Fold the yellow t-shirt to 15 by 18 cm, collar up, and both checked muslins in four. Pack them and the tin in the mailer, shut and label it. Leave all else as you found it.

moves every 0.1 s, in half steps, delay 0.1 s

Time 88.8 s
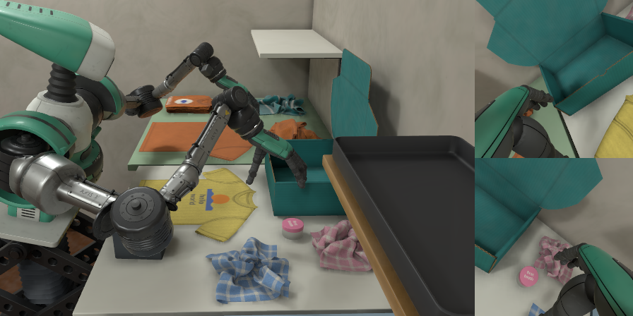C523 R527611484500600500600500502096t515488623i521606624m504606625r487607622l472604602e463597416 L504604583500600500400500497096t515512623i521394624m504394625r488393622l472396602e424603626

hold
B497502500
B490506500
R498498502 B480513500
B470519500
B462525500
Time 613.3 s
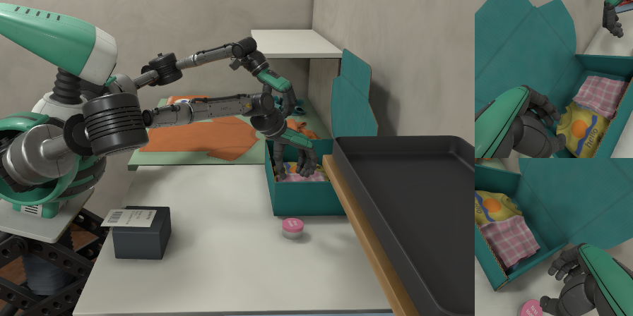C523 R538613497505600500588496547039t515520625i521574626m504574625r487574622l472577610e453557427 L535597570509600500411508545020t515471624i521436625m504436625r487435621l472433609e443575627

R500524488t500483500i500517500m500517500r500516500l500515498
R502524488r500515500e501506496
R503526486500500502500l500505498e501506496
R503526484e501506496
R503526484r500501500
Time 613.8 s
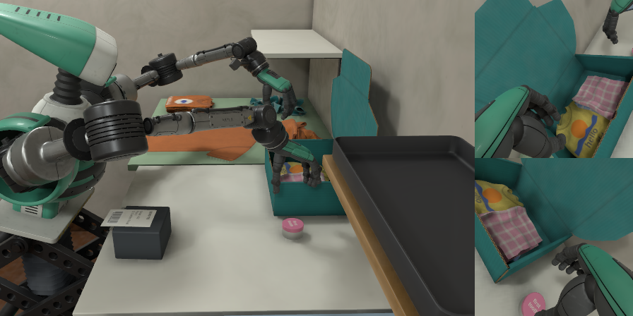C523 R538619494503600500588497547078t515501625i521593626m504593626r488594622l472594608e453559426 L535597570509600500411508545020t515471624i521436625m504436625r487435621l472433609e443575627

R501530486502500502500
R501530484
R503528484500500502500
R503528484500500502500
R503528486500500502500
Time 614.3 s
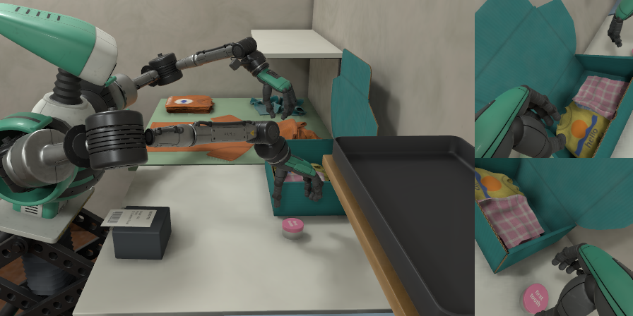C523 R539627490501600500588499547078t515500625i521593626m504594625r488594622l473593608e454562424 L535597570509600500411508545020t515471624i521436625m504436625r487435621l472433609e443575627

R502528488500500502500
R500528492
R499528496
R498528500
R500530500
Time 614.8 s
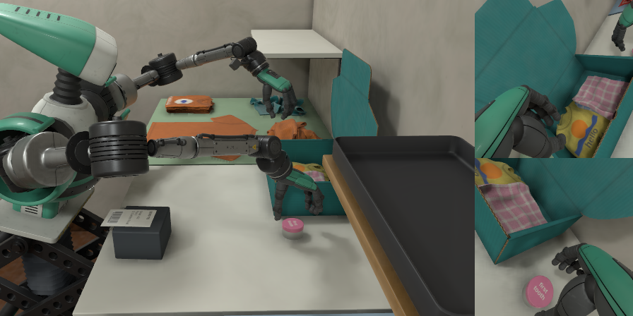C523 R539634488500600500588500547078t515500625i521593626m504594625r488594622l473593608e454566423 L535597570509600500411508545020t515471624i521436625m504436625r487435621l472433609e443575627

R500532500e505502507
R500530500e505502507
R500526502
R498524502
R500518500
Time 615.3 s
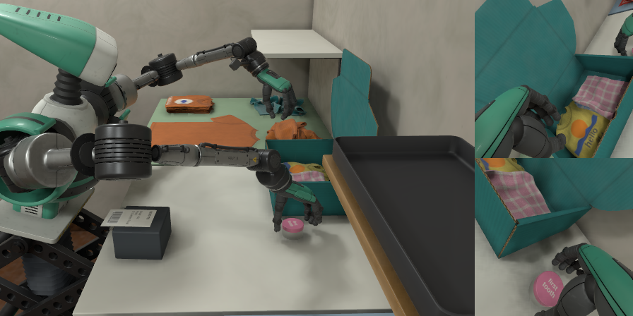C523 R539643488500600500588500547078t515500625i521593626m504594625r488594622l473593608e456568424 L535598570509600500411508545020t515471624i521436625m504436625r487435621l472433609e443576627

R500514498
R500510500
hold
hold
hold
